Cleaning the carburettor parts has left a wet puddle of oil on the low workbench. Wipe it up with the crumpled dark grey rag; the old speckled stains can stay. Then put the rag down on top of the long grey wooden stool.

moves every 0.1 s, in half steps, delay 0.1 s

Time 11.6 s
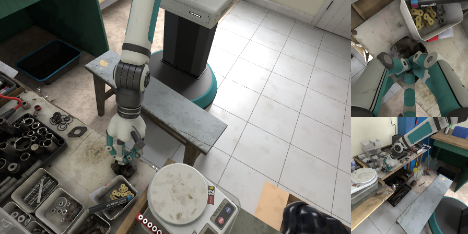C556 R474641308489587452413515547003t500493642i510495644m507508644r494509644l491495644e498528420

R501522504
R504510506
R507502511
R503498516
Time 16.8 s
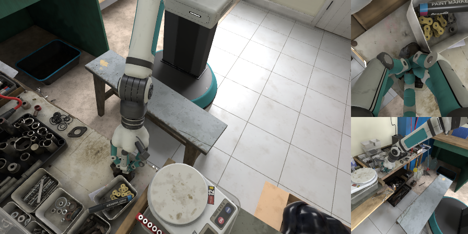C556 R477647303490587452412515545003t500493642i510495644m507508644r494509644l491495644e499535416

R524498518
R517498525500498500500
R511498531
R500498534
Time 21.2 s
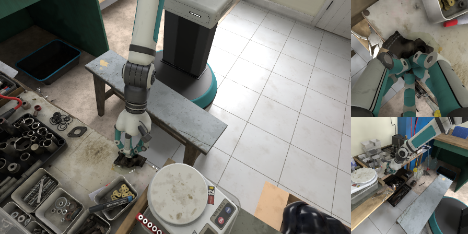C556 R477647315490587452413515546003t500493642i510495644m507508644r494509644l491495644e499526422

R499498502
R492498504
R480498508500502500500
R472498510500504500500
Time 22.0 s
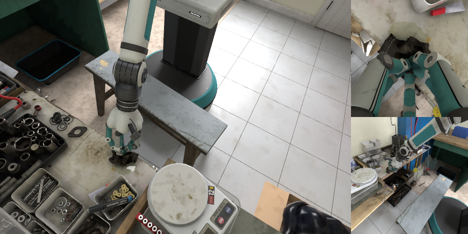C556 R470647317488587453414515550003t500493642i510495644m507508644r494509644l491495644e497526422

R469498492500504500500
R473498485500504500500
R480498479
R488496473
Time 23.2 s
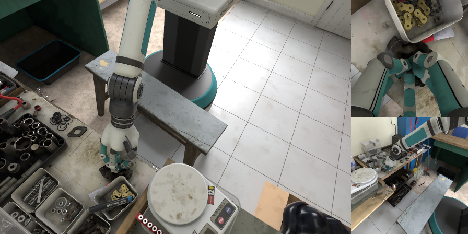C556 R469647304488587452414515549003t500493642i510495644m507508644r494509644l491495644e496536417

R524498497498496499500
R523498501500496500500
R525498502500496500500
R526498504500496500500
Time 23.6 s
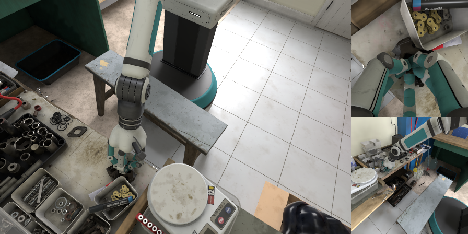C556 R475647303489587452412515546003t500493642i510495644m507508644r494509644l491495644e498535416

R527498509500496500500
R525498514500496500500
R523498520501496498500
R517498526
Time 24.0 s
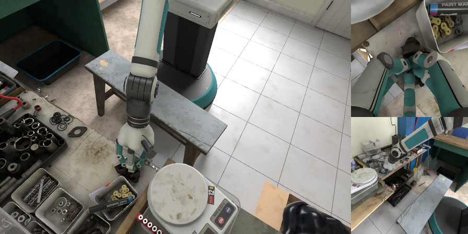C556 R481647305491587451411515543003t500493642i510495644m507508644r494509644l491495644e501533417

R507498532
R497498535500502500500
R487496534
R480498529502504501500
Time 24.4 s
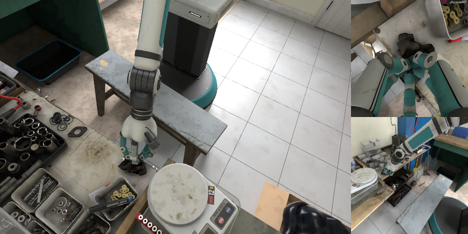C556 R482647311491587451411515544003t500493642i510495644m507508644r494509644l491495644e501528420

R475498524
R473498519500504500500
R470498515500506500500
R469496511500506500500
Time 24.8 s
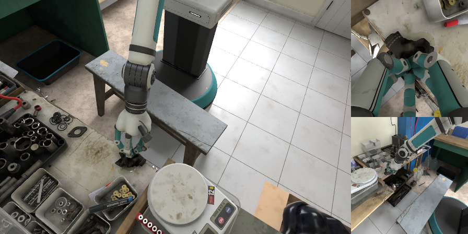C556 R476647316489587452413515546003t500493642i510495644m507508644r494509644l491495644e499526422

R470496509500504500500
R469496505500504500500
R468498502500506500500
R470498496
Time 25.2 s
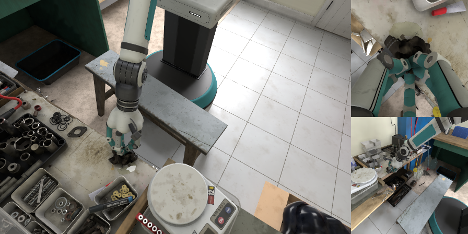C556 R470647317488587453414515550003t500493642i510495644m507508644r494509644l491495644e497526422

R471498493498504499500
R473498487
R477498480500502500500
R486498472
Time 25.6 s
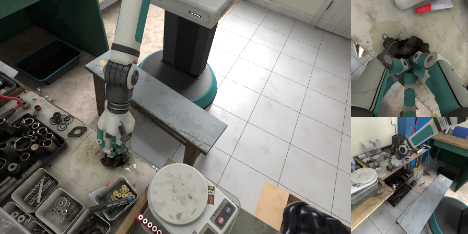C556 R464647315487587453416515552003t500493642i510495644m507508644r494509644l491495644e494528421

R497498470
R507496471497498501500
R516496471497496501500
R523498476500496500500
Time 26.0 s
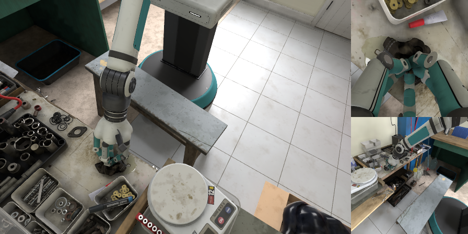C556 R463647309487587453416515552003t500493642i510495644m507508644r494509644l491495644e494533419

R526498483500496500500
R522498490498496499500
hold
hold
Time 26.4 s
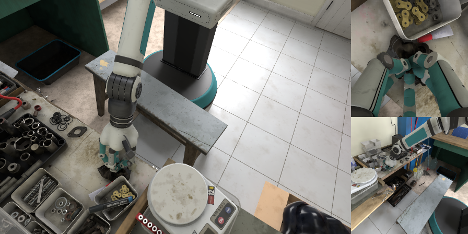C556 R468647304488587452414515549003t500493642i510495644m507508644r494509644l491495644e496536417

hold
R511496499500498500500
R522496497500496500500
R527496496500496500500
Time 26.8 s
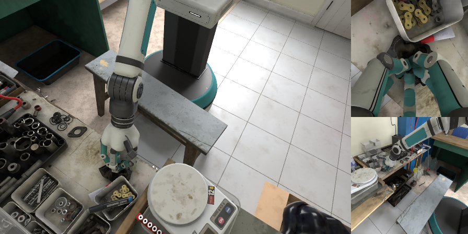C556 R470647304489587452414515548003t500493642i510495644m507508644r494509644l491495644e496536417

R524498497500496500500
R525498502
R527498502500496500500
R528498505
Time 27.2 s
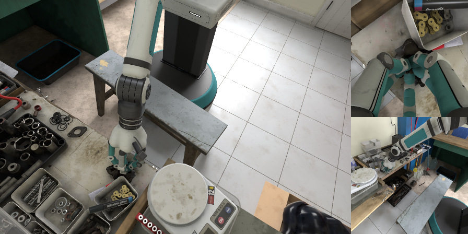C556 R475647303490587452412515546003t500493642i510495644m507508644r494509644l491495644e498535416

R526498511500496500500
R524498516
R520498523501498498500
R512496529
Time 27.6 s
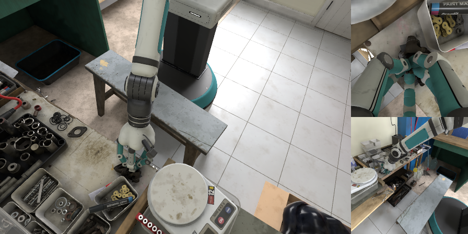C556 R481647305491587452411515544003t500493642i510495644m507508644r494509644l491495644e501533417

R502498532
R494498532
R486498531500502500500
R478498529500504500500
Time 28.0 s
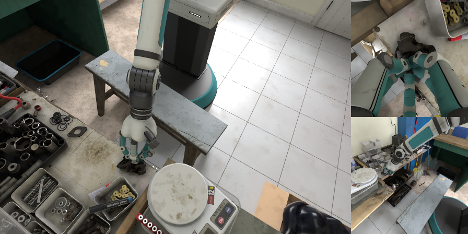C556 R482647311491587452411515543003t500493642i510495644m507508644r494509644l491495644e501528420

R473498525500506500500
R469498517500506500500
R470496513500504500500
R470496509500504500500
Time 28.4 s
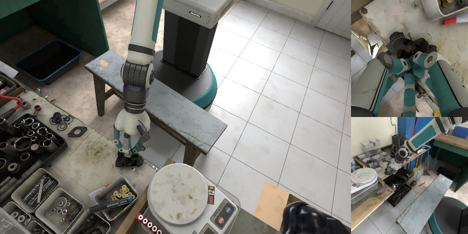C556 R476647316489587452413515547003t500493642i510495644m507508644r494509644l491495644e499526422

R468498507500506500500
R470498503
R471496499500504500500
R468498494500504500500
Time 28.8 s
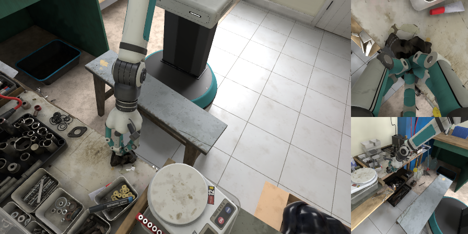C556 R469647317488587452415515550003t500493642i510495644m507508644r494509644l491495644e496526422

R470498488500504500500
R477498480
R485498476
R494498473
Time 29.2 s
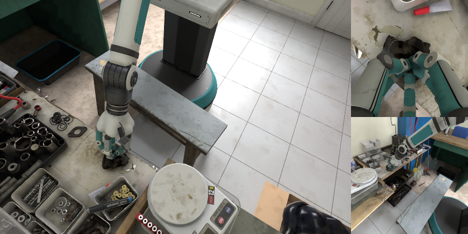C556 R463647313487587453416515552003t500493642i510495644m507508644r494509644l491495644e494529421

R504498470
R516496471497498501500
R523498476497496501500
R527496481500494500500
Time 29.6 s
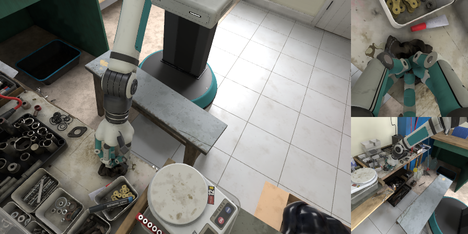C556 R465647307487587452415515551003t500493642i510495644m507508644r494509644l491495644e494534418

R527498488500494500500
R527498494
R526496498498496499500
R515482501
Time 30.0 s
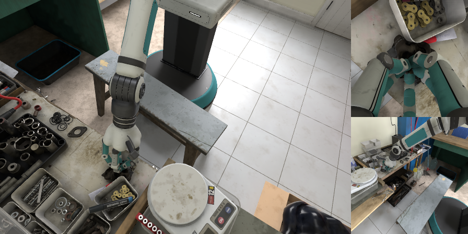C556 R471647304488587452413515548003t500493642i510495644m507508644r494509644l491495644e497535417

R504468501
R501446504
R504428508
R511422518
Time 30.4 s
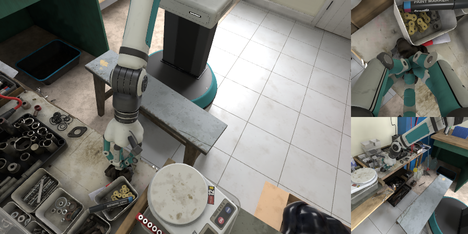C556 R472639304489587451413515547003t500493642i510495644m507508644r494509644l491495644e498531419

R521432532503498499500
R533450547503496499500
R540470557502494501500
R544482565502494501500
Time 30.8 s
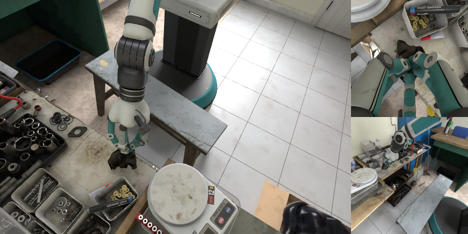C556 R477627310490587452412515546003t500493642i510495644m507508644r494509644l491495644e501519426

R545486567503494499500
R546490565501494498500
R545492563500494500500
R539492555502496501500
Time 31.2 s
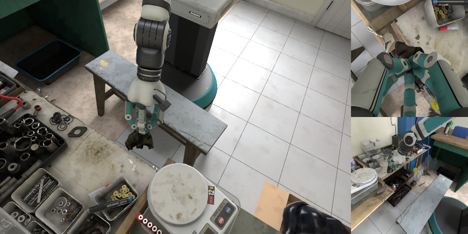C556 R488624326493587452410515541003t500493642i510495644m507508644r494509644l491495644e505509436

R528492543503496499500
R515494524
hold
hold
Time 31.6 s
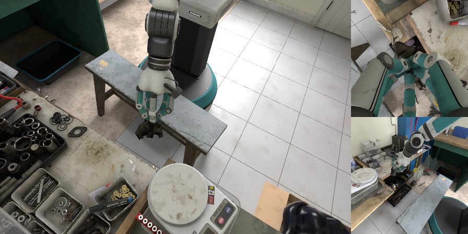C556 R494623333494588452409515539003t500493642i510495644m507508644r494509644l491495644e508504441

R499498502
R498498499
R492498487
R483498469500502500500
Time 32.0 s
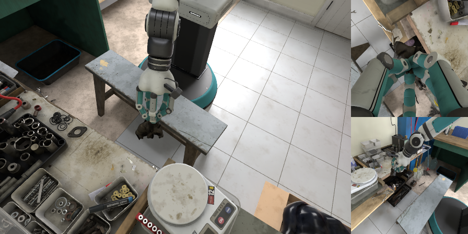C556 R494623333494588453409515539003t500493642i510495644m507508644r494509644l491495644e508504441

R476500452500504500500
R471500442497504501500
R468506437497504501500
R467514439
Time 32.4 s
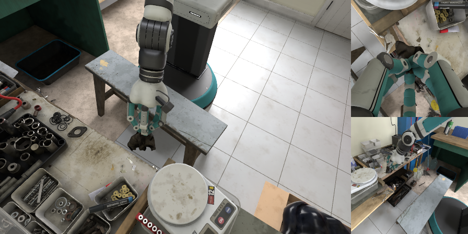C556 R488624321492588452410515542003t500493642i510495644m507508644r494509644l491495644e506509435

R472534451498502499500
R480552464
R489564482
R497568495
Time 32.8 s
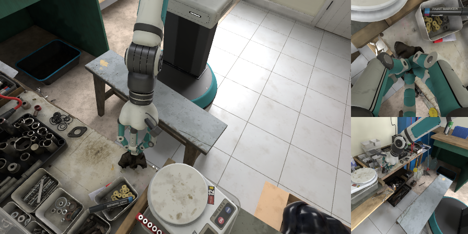C556 R482633311492588452411515543003t500493642i510495644m507508644r494509644l491495644e503520425

R499558502
R499544502
R499530502
R499520504
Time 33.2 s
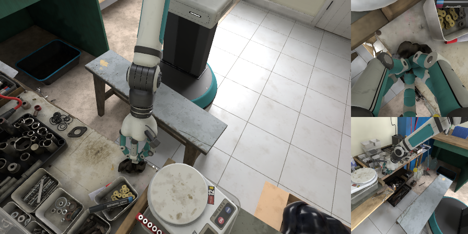C556 R482645310492587452411515543003t500493642i510495644m507508644r494509644l491495644e502527420

R492510506500502500500
R481502506500504500500
R477500501500504500500
R476498496500504500500
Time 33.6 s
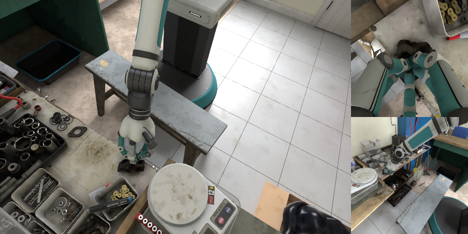C556 R480647311491587452411515544003t500493642i510495644m507508644r494509644l491495644e501529420

R478498489
R482500484498502499500
R490498480
R494498479
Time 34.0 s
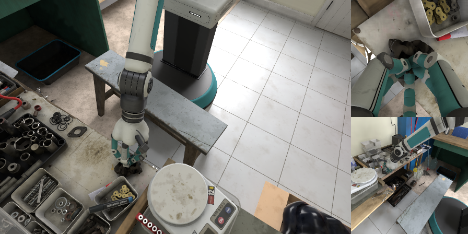C556 R476647308490587452413515546003t500493642i510495644m507508644r494509644l491495644e499531418

R501498477
R507498479499498502500
R514500483
R518498489498496499500
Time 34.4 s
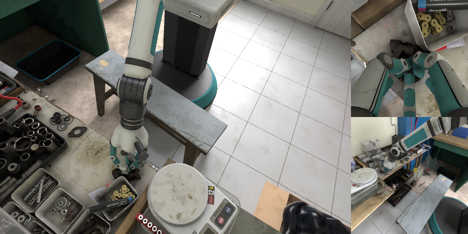C556 R476647303490587452412515545003t500493642i510495644m507508644r494509644l491495644e499535416

R521498494498496499500
R521498500500496500500
R523498507
R520498515500498500500
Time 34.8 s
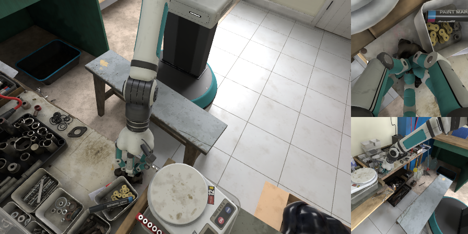C556 R480647302491587451411515543003t500493642i510495644m507508644r494509644l491495644e501536416

R517496520
R511498525500498500500
R506498527
R500498525
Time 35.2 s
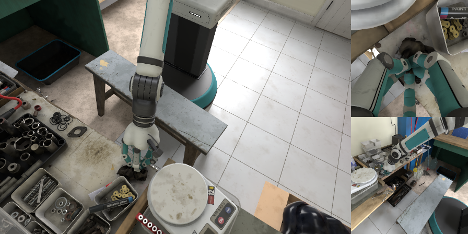C556 R484647305491587451410515542003t500493642i510495644m507508644r494509644l491495644e502532417

R493498523501502498500
R485496520
R480498515500502500500
R478498510500504500500
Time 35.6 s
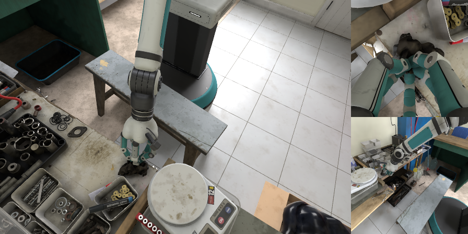C556 R483647310492587452411515543003t500493642i510495644m507508644r494509644l491495644e502529419

R476498503500504500500
R476498496500504500500
R478498489
R483496482
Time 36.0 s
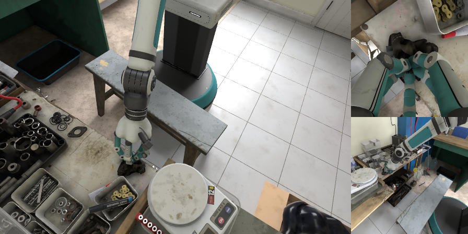C556 R477647310490587452412515545003t500493642i510495644m507508644r494509644l491495644e500529419

R490498480
R495498477497502501500
R500498479497500501500
R507496479
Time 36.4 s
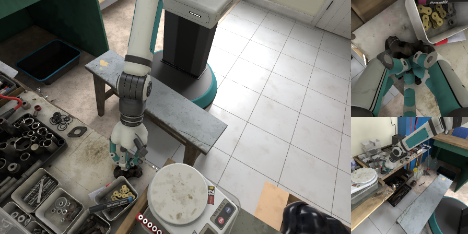C556 R475647305489587452412515546003t500493642i510495644m507508644r494509644l491495644e499533417

R514498483500498500500
R516498489500496500500
R512496495
hold
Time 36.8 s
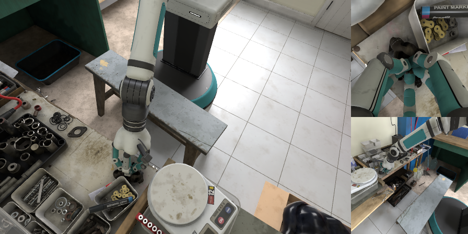C556 R478647302490587452411515544003t500493642i510495644m507508644r494509644l491495644e500536416

hold
hold
R508498502
R518498504498498499500
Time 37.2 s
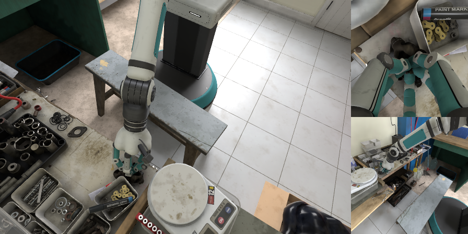C556 R478647301491587452411515544003t500493642i510495644m507508644r494509644l491495644e500536416

R522498509500496500500
R522498516
R517498520500498500500
R512498523
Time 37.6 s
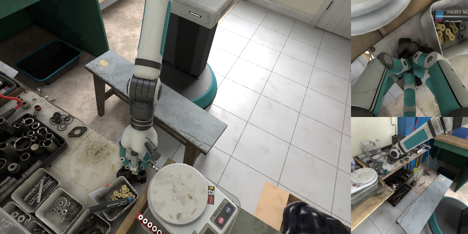C556 R483647303491587451411515542003t500493642i510495644m507508644r494509644l491495644e502534416

R504498527
R498498527
R490498524501502498500
R485496520
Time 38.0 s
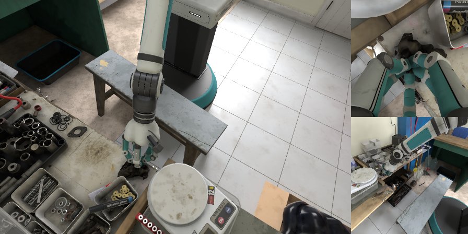C556 R484647309492587451411515542003t500493642i510495644m507508644r494509644l491495644e502530418

R481498513500502500500
R479498508500504500500
R479498501500504500500
R476498496500504500500
